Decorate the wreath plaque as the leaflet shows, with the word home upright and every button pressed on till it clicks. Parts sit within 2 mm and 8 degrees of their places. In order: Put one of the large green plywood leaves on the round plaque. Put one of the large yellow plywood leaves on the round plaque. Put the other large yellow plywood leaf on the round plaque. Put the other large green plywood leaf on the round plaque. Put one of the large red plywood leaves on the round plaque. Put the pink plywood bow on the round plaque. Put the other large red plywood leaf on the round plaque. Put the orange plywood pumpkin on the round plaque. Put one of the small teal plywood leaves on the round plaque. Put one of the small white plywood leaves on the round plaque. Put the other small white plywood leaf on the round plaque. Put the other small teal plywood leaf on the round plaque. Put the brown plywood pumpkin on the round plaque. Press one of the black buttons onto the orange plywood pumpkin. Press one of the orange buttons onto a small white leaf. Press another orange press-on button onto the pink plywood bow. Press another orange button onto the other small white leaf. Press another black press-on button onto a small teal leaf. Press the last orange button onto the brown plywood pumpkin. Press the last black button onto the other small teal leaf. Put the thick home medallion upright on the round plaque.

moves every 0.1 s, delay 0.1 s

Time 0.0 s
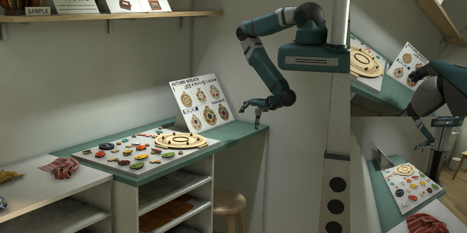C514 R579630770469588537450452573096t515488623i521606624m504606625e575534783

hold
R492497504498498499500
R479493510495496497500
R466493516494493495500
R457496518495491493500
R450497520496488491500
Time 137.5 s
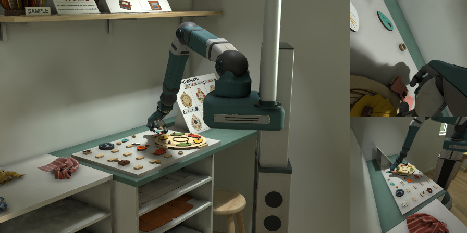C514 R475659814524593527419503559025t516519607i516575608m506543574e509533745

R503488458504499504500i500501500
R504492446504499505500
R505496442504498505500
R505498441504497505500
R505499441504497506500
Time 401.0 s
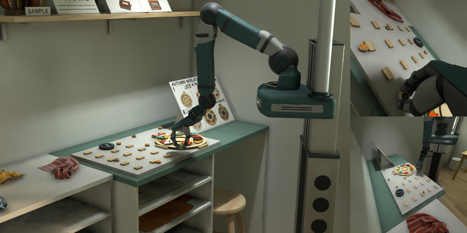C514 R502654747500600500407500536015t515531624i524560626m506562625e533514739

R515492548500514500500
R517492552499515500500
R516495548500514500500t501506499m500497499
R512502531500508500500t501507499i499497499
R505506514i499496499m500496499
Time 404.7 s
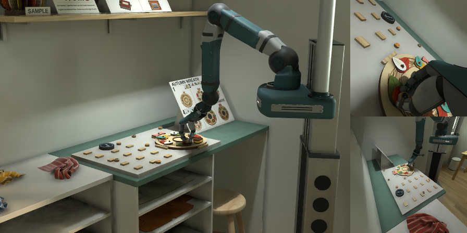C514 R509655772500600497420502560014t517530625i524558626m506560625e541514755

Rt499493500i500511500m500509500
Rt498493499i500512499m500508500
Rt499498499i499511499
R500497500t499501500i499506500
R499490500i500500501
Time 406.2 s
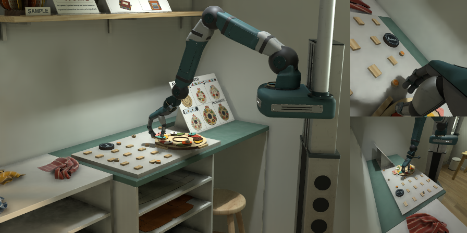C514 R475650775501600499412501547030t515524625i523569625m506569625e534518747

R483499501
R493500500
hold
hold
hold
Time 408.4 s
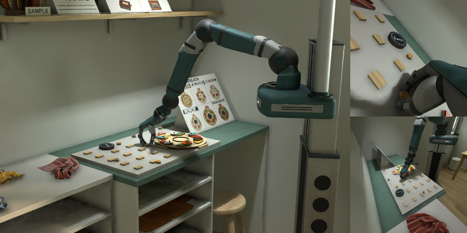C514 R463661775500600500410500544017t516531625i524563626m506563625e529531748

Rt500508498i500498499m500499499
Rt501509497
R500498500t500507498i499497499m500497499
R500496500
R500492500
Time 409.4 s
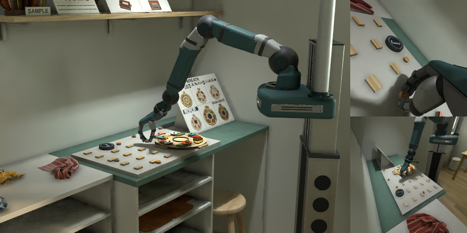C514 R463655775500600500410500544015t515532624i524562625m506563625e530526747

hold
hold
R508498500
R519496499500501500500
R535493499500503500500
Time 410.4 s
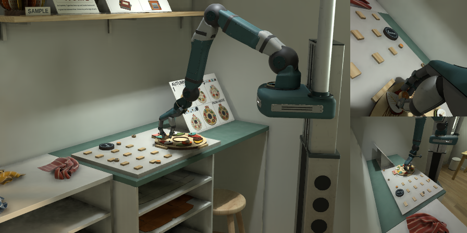C514 R488651775499600500414499551015t515532624i524562625m506563625e538515750

hold
hold
hold
R501501501
R500502500
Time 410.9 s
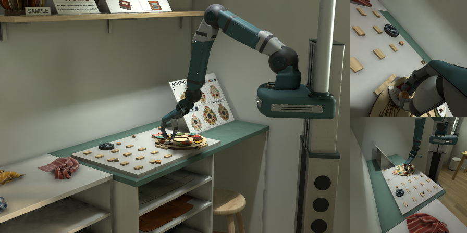C514 R489653775500600500414500551015t515532624i524562625m506563625e538515750

R500503500
R500503500t501506499m500496498
R500503501
R500503501
R500503500
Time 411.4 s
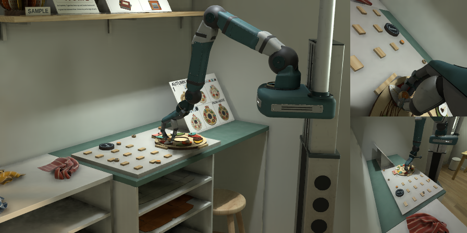C514 R489654775500600500414500551015t516532624i524562625m506562625e537517751

hold
hold
hold
Rt501513496i499494498m500494497
Rt502521493i499490497m500490496
Rt502525490i498488496m499488495
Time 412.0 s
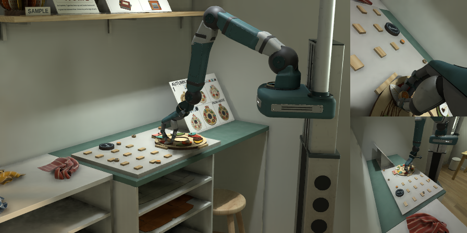C514 R489655775500600500414500551015t516532624i524562625m506562624e537517751

R500501500t502525490
R500503500i498488496
R500504501m500488495
R500504501
R500505500
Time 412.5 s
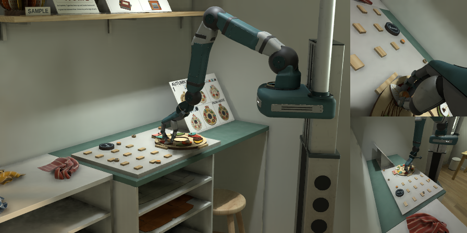C514 R489655775500600500414500551012t516534624i524561625m505562624e537518751

R500505500
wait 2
R500502501t500512496i499494498m500494498
R500501501t499500500i500499500m500499500
Rt500498500i500502500m500502500
R501501500t500497500i500504500m500504500
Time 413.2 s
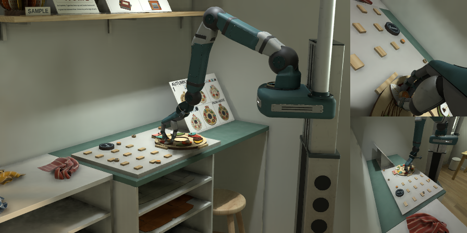C514 R489655775500600500414500551014t516532624i525561625m506562625e537518751

Rt500493500i500508500m500508500
Rt499493500i500508500m500508500
Rt499495500i499508500m500503500
R499496500i499502501
R498489500
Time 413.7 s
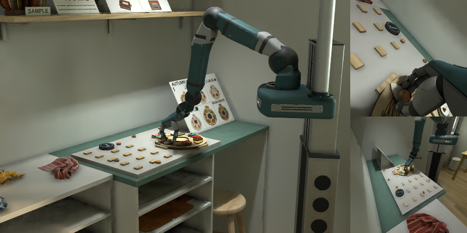C514 R489656775500600500414500551031t516524624i524570625m506571625e537518751

R487486501500499500500i500498500
R469487504500497500500m501500501
R455492505500496500500
R448496506500496500500
R446498506500496500500
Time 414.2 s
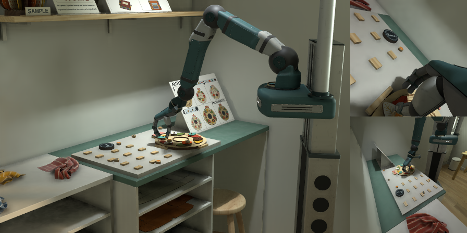C514 R478650776500600500412500548031t515524624i524569625m507570625e536517749

R446499506500496500500
R445499506500497501500
R445499506500497501500
R446499506500497501500
R448499505501497501500
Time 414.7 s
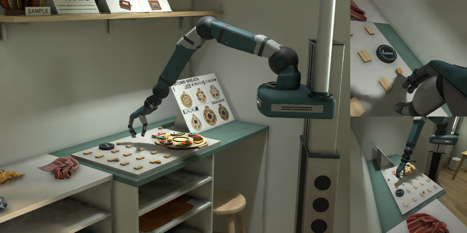C514 R450650779501600500409501542031t515524624i524569625m507570626e529529747

R456499504501497501500
R469499503
R483499502
R493500501500500501500
hold
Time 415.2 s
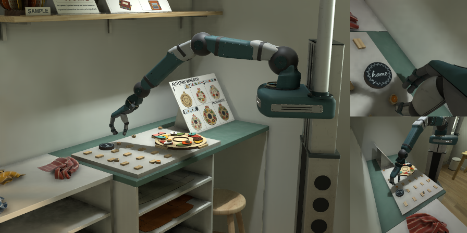C514 R431649780501600500408500539031t515524624i524569625m507570626e524544745

hold
hold
R499509500
R499519500
R499526500
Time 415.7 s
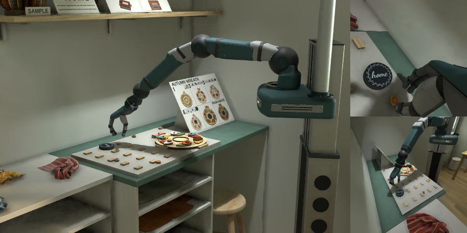C514 R430650781500600500408500539031t515524624i524569625m507570626e524546745

R499523500
R500516500
R500509500
hold
hold
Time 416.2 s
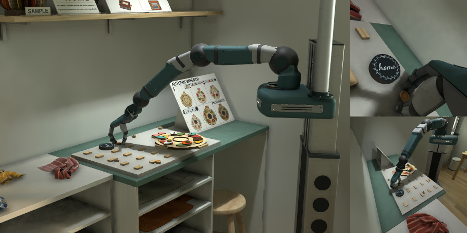C514 R430661780500600500408500539031t515524624i524569625m507570626e523555745

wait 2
Rt500505500i500495500m500494500
hold
Rt500505500i500495500m500494500
Rt500504500i500495500m500494500
Rt500504500i500495500m500494500
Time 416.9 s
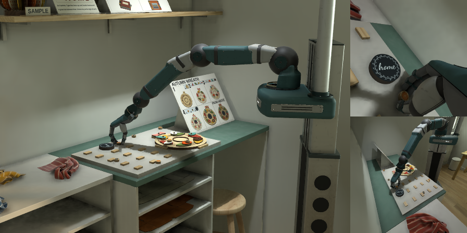C514 R430661780500600500408500539021t515528624i524565625m507564626e523556745

Rt500499500i500495500m500499499
Rt500501500i500499500m500498499
Rt500506498i499499499m499496498
Rt500509498i499499499
Rt500507498m500497499
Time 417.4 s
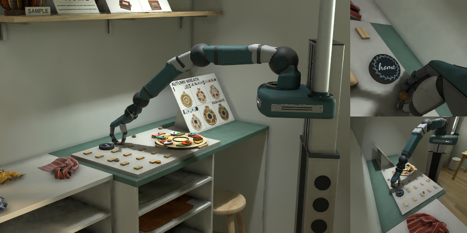C514 R430661780500600500408500539017t515529625i524561625m507560625e523556745

Rt500505499
R500498500
R500494500
R500489500
R500487500
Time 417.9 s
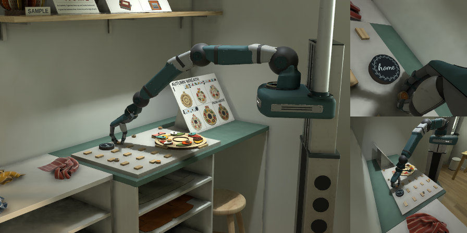C514 R429660780500600500408500539016t516530624i524561625m507560626e523555745

R500488500
R500490500
hold
hold
hold
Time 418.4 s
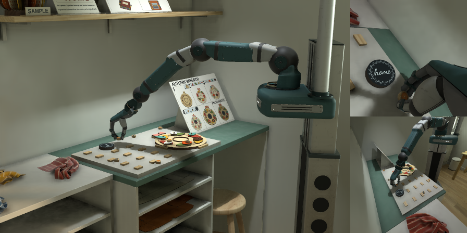C514 R430655780500600500408500539016t516530624i524561625m507560626e523550745

R506500505500501500500
R514499510500502500500
R526497518500504500500
R535497525500506500500
R542497530500508500500
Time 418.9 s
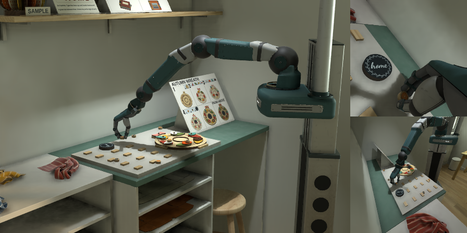C514 R435654784500600500409500541016t516530624i524561625m507560626e525545748

R545497531500508500500
R545496531500508499500
R545496532500508499500t500506498i500497499
R545497533500509499500t500507498m499496499
R544497532500509500500
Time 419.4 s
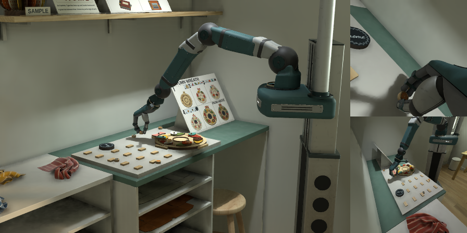C514 R457652801500600500416500554016t516530624i524561625m507560626e533534757

R540500528500508500500t499506499
R533503523500506499500t499505499i499498500
R519506514500504499500m500497499
R507506507i500499500
hold
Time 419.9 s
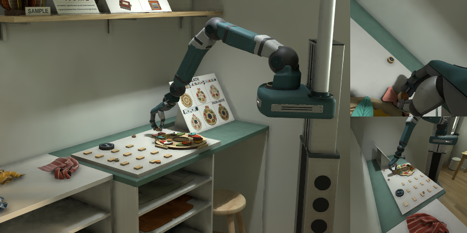C514 R474653813500600500423500564015t515530624i524560625m506561626e540530764

R501502501
hold
R500500500
hold
R500500499
R500502498
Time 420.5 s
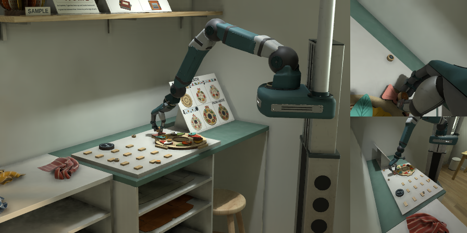C514 R475654814500600500423500564015t515530624i524560625m506561626e540530765

R500503499
R500503500t500506499i499498499m500496498
R500503500
R500503500
R500502500
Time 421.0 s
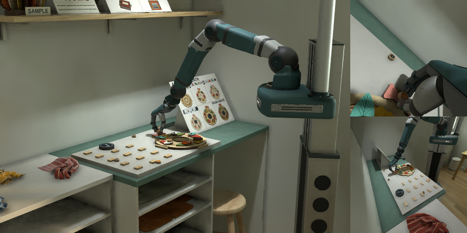C514 R475655814500600500423500564015t515530624i523560625m506560626e539531765

R500501500
Rt500505499i500499500
hold
hold
Rt500510497i499496499m500495498
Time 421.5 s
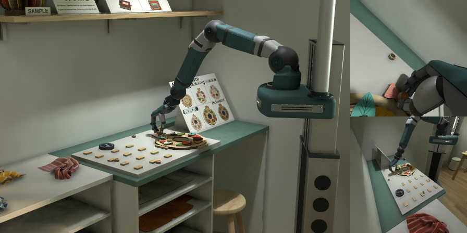C514 R475656814500600500423500564016t515530625i524561625m506560626e539532765

Rt501516495i499493498m500492497
R500501500t501519494i499492497m500490496
Ri499491497
R500502501i498492497
R500504500t501519494
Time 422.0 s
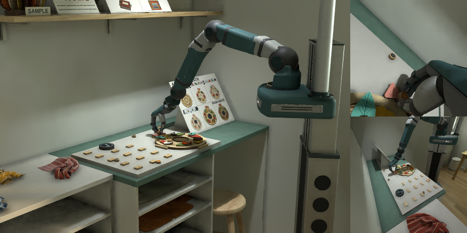C514 R475656814500600500423500564014t515531624i524559625m506560626e539532765

R500505500t501520493m499490495
R500506500t502523492i498491497m499489495
Rt502525491i498490497m499488495
Rt502527490i498489496
Rm500488495
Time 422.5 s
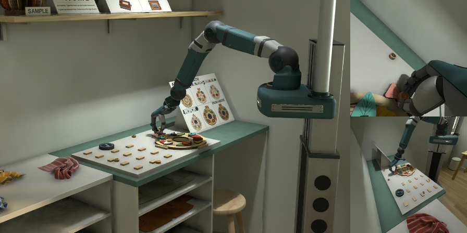C514 R475657813500600500423500564013t515531624i523559625m506559625e539533765

hold
Rt502520493i499493497m500491496
R500502500t500507498i500497499m499497499
R500501500t500499500i500501500m499501500
R500501500t500497500i499503500m499503500
Rt500496500i500505500m500505500
Rt500494500i500509501m500510500
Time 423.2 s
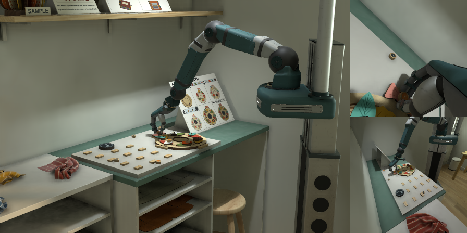C514 R475657814500600500423500564016t515528625i524560625m506560625e539533765

Rt500496500i500508501m501508500
Rt500499500
R500496500m501501500
R500489501
R500485511500501500500
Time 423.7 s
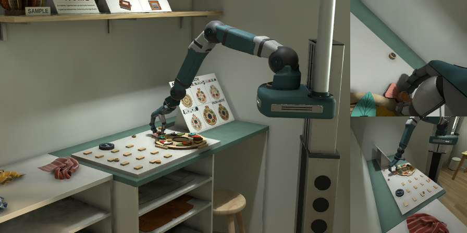C514 R475656814500600500423500564031t515524625i523569626m506570625e539532765

R502486530500504500500
R503490546500506500500
R503494554500507500500
R503496555500507500500
R503497554500506500500
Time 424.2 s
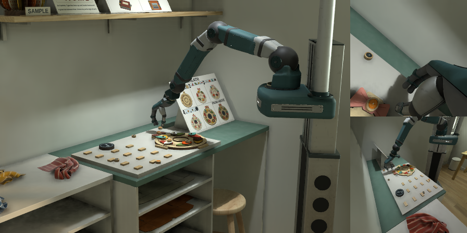C514 R475651830500600500428500570031t515524625i523570626m507570625e543535770

R503497547501505500500
R503498534501503500500
R502499520501502500500
hold
hold
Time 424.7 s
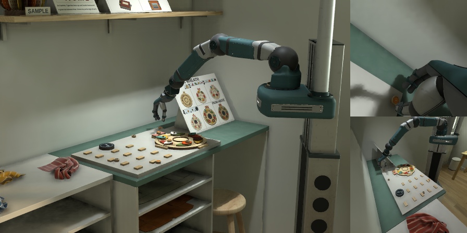C514 R476649850501600500434501575031t515524625i523570626m507570625e546548776

R501500501
hold
R500500500
R499504500
R499514500
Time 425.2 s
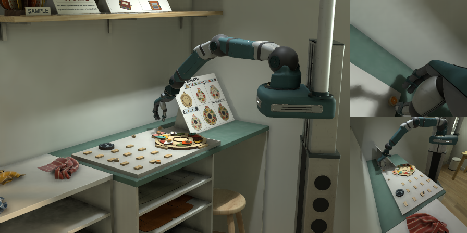C514 R476650851500600500434500575031t515524625i523570626m507570625e546548776

R500522501
R500525501
R500521501
R500514500
R500507500
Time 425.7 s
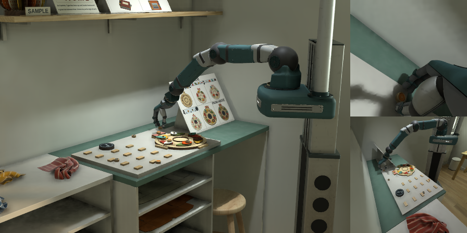C514 R476658852500600500434500575031t515524625i523570626m507570625e546558777

hold
hold
Rt500506500i500495500m500495500
hold
Rt500506500i500494500m500495500
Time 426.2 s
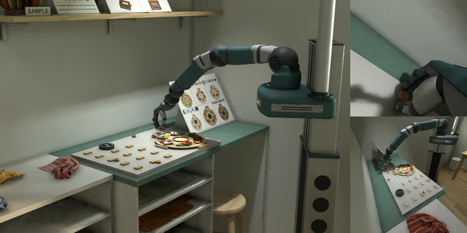C514 R476661852500600500434500575026t515527625i523568626m507567625e546559777

Rt500505500i500494500m500495500
Rt500505500i500493500m500495500
Rt500500499i500493500m500497500
Rt500504499i500497499m500499499
Rt501509497i499496498m499498498
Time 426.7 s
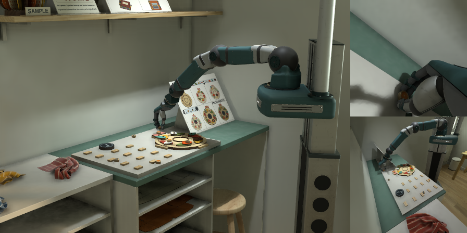C514 R476661852500600500434500575017t515530625i524562627m507562626e546559777

Ri499497498
R500499500i499496498m500497499
R500496500i499495498
R500492500m500496499
R500488500
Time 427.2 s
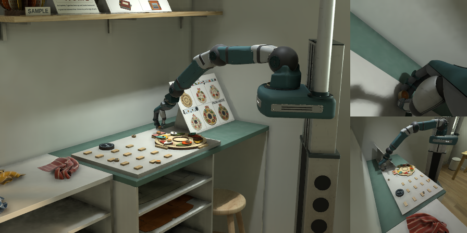C514 R476660852500600500434500575015t515532624i524562625m506562625e546559777

R500487500
R500488500
R500492500
hold
hold
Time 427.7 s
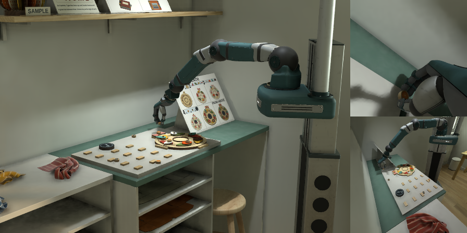C514 R476655852500600500434500575015t515532624i524562625m506562625e546553777

hold
R503499493
R507498485
R512495472500499500500
R517495461500498500500
R520494454500498500500
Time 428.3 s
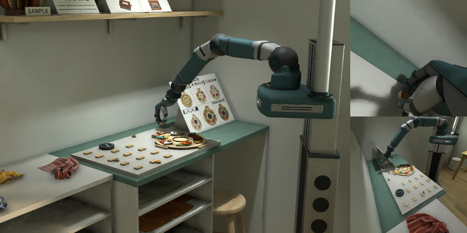C514 R479654846500600500434500575015t515532624i524562625m506562625e546545776

R522494451499497500500
R522494450499497499500
R521495451499497499500
R519498457499497499500
R515502465
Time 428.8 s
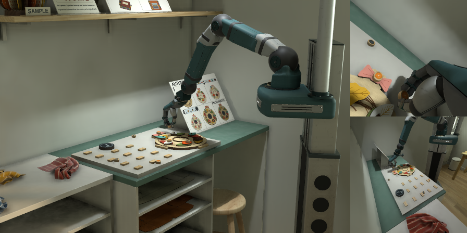C514 R490651821499600500430499571015t515532624i524562625m506562625e547524769

R508505479499498500500
R502506492500499500500
hold
R500502500
hold
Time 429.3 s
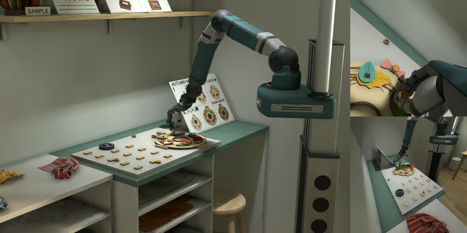C514 R494653812500600500428499570015t515532624i524562625m506562625e546521767

hold
R500501500
R500502499
R500502499
R500502500
R500503501
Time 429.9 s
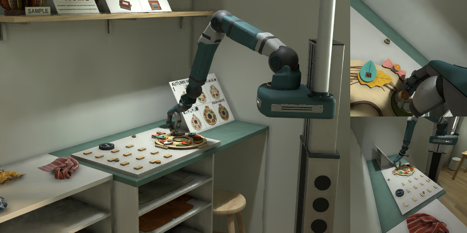C514 R494653811500600500428500570015t515532624i524562625m506562625e546522767

R500504501
hold
R500502500
hold
hold
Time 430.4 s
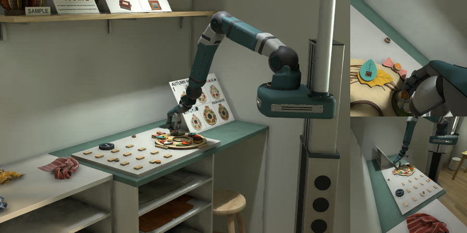C514 R494655812500600500428500570015t515532624i524562625m506562625e546523767

hold
Rt501514496i499492498m500494497
Rt502522493i498488497m500490496
Rt502526490i498486495m499488495
R500501500
R500502500t503525490i497486495
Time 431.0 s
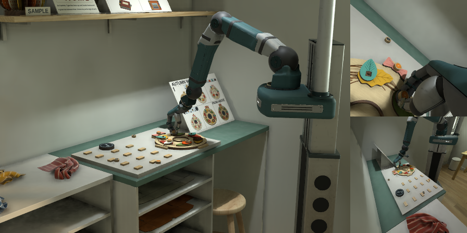C514 R494655812500600500428500570013t514533624i524561626m506561625e546523767

R500503500m500489495
R500504500
R500505500
hold
hold
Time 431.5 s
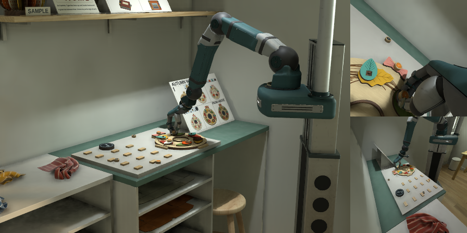C514 R494656812499600500428499570013t514533624i524561625m506560624e545524767

R500503500t503517494i499491497m500493497
R500501500t501504499i500498499m500498499
R500500500t500499500i500502500m500502500
Rt500497500i499504500m500504500
Rt500494500i500507500m500507500
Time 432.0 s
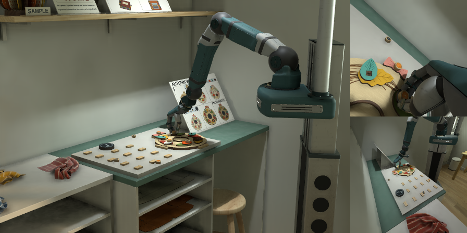C514 R494656812500600500428499570016t514531624i524562625m506561625e546524767

Rt501492500i500508500m500508500
Rt501495500i500507500m500505501
R499496500t501498500i500505500
R497488500i500501500
R485485500500498500500i500498500
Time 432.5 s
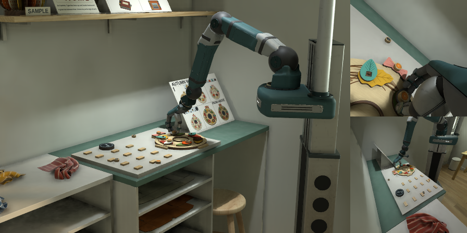C514 R494654812500600500428500570032t515524624i524572625m506570625e546523767

R467488501500496500500
R451493502500494500500i500498500
R444496502500493500500
R443498501500493500500
R443499501500494500500
